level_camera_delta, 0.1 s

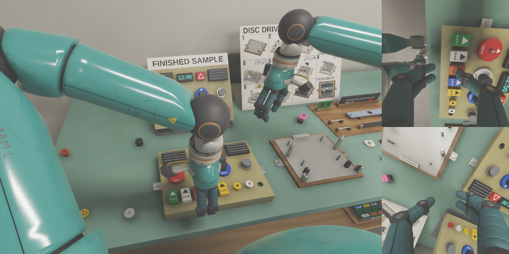R 233 392 508, 0 100 0, -75 0 -66, 40, tips 0 -29 145, 12 28 146, -12 28 146. L 30 456 270, 0 100 0, -19 0 98, 38, tips 0 28 145, 12 -27 147, -12 -27 146. Base. Camera 1319, 1 67 74, 100 -1 0

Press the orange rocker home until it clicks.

R500500500500500500499t500500500i500500500m500500500 L501511495500500500499t500500500i500501500m500500500 B500500500
